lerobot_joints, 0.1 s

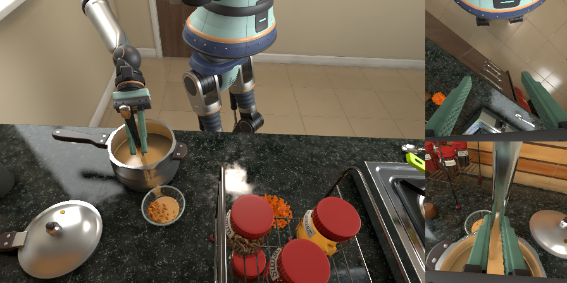R joints 90 134 -109 122 -154 23 64, 295 -629 1023, 75 -46 -47, -53 -85 -2, 14. L joints 137 5 -88 87 -43 97 -94, 282 -41 1258, 0 0 -100, 0 100 0, 80. Torso joints 392. Camera 660 -771 1480, -44 47 -76, 70 72 4
{"right_j1.pos": 89.7, "right_j2.pos": 134.2, "right_j3.pos": -108.8, "right_j4.pos": 122.2, "right_j5.pos": -154.3, "right_j6.pos": 22.5, "right_j7.pos": 63.5, "right_grip.pos": 18, "left_j1.pos": 137.1, "left_j2.pos": 5.2, "left_j3.pos": -87.6, "left_j4.pos": 87.4, "left_j5.pos": -43.2, "left_j6.pos": 97.2, "left_j7.pos": -93.5, "left_grip.pos": 100, "t1.pos": 391.7}

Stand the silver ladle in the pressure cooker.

{"right_j1.pos": 89.6, "right_j2.pos": 134.2, "right_j3.pos": -108.9, "right_j4.pos": 122.1, "right_j5.pos": -154.3, "right_j6.pos": 22.4, "right_j7.pos": 63.5, "right_grip.pos": 0, "left_j1.pos": 137.1, "left_j2.pos": 5.1, "left_j3.pos": -87.6, "left_j4.pos": 87.3, "left_j5.pos": -43.1, "left_j6.pos": 97.2, "left_j7.pos": -93.5, "left_grip.pos": 100, "t1.pos": 391.6}
